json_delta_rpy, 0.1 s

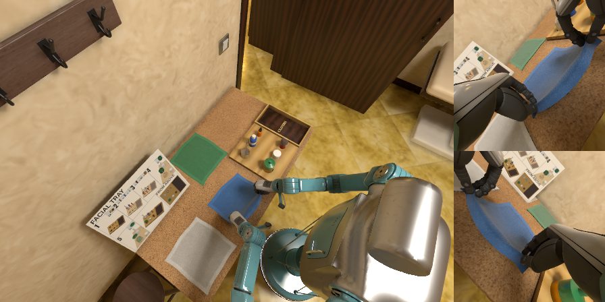R 428 -78 85, -1 0 -100, 99 13 -1, 0, tips 17 41 123, 22 57 125, 4 57 125. L 444 115 85, -1 0 -100, -96 29 1, 0, tips 17 -43 122, 22 -58 125, 3 -51 123. Base. Camera 384 325 1223, 25 -39 -89, -83 -55 1

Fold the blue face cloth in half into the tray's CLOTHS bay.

{"right": {"position": {"x": 0.6, "y": -0.4, "z": 10.1}}, "left": {"position": {"x": 1.1, "y": -0.2, "z": 9.5}, "index": {"index_x": -0.8, "index_y": 1.6, "index_z": 0.3}}}
